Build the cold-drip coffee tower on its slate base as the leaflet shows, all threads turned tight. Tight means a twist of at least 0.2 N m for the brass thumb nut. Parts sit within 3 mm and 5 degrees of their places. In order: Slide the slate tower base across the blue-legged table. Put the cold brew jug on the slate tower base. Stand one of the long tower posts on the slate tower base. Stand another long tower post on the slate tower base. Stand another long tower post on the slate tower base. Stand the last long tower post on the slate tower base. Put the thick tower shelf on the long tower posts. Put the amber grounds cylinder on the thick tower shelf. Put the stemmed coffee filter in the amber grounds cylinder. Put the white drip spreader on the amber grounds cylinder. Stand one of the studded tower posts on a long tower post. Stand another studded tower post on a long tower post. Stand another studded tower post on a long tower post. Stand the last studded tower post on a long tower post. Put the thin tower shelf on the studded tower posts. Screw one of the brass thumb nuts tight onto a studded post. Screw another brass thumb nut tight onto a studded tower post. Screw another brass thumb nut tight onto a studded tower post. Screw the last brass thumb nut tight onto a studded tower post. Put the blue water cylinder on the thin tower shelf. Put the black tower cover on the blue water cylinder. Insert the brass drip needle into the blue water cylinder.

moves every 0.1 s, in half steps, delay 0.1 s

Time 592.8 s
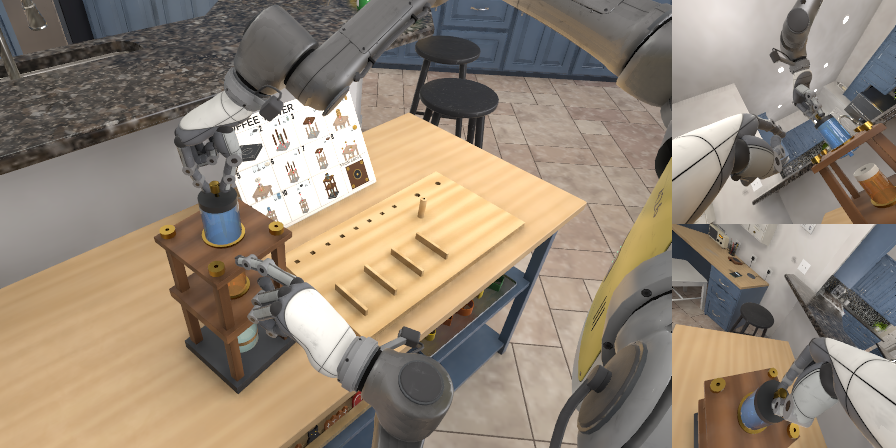C541 R455609397501600500400501496003t516536634i517563635m507548568r489546560e552537447 L476627353425550544543587475000t527415602i531382631m505456570r489460563e504640241

R504508500t499512496
R504504500t499512496
Rt499512496
Rt499512496
Rt499512496
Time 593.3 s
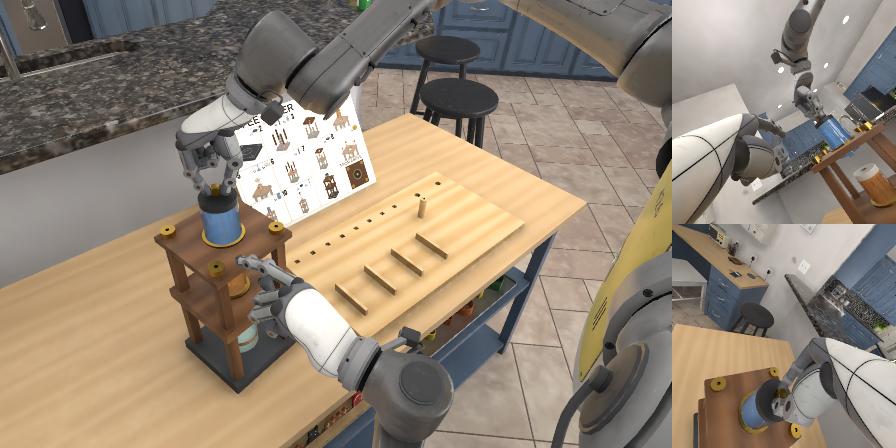C541 R455609397500600500400500496003t516535634i517562635m507548568r489546560e552538447 L476627353425550544543587475000t527415602i531382631m505456570r489460563e504640241

Rt499509497i502491497 L502498498
Rt500503499i501497499 L500498488
R504502500t500500501i500501500 L499498476
Rt500499500 L499498470
R504500500500500498500i499501500 L497498468
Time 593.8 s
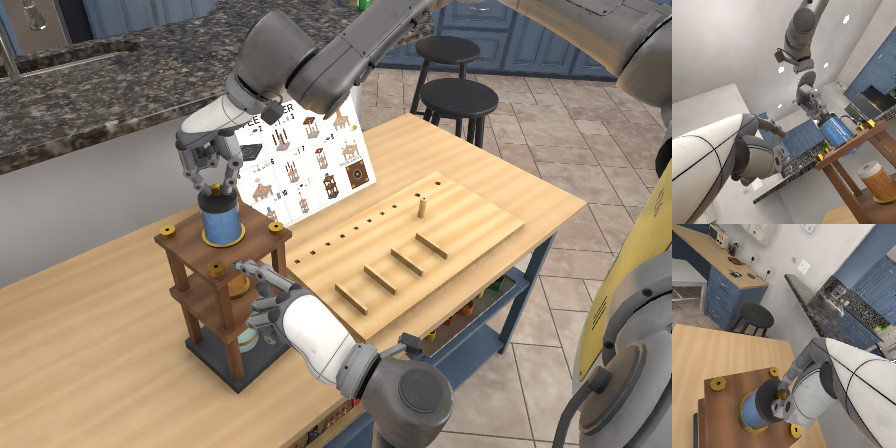C541 R455609397500600500400500496005t516534634i517563635m507548568r489546560e552538447 L475627349425550544543587475000t527415602i531382631m505456570r489460563e505637236

Ri499502500 L497498468
R502496500t500498499i500504500 L497498470
R504478500t499494500i499510500m500500502r500499503 L497498470e495472468
R510456500t499497500i499506500r500498505 L499500470e495470468
